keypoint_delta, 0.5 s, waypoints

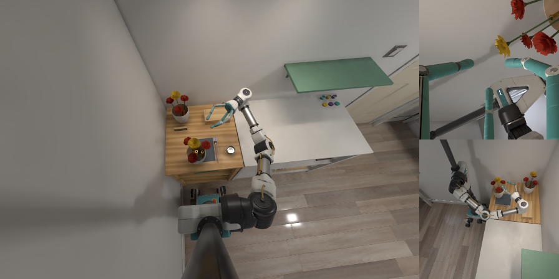R 11 698 424, -72 1 -70, 61 49 -62, 59, tips 0 -36 200, 32 18 200, -31 18 199. Base. Camera 1854, 0 91 42, 100 0 0

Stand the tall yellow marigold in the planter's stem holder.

R503499503498497503504501497t500500500i500500500m501499500 B500500500
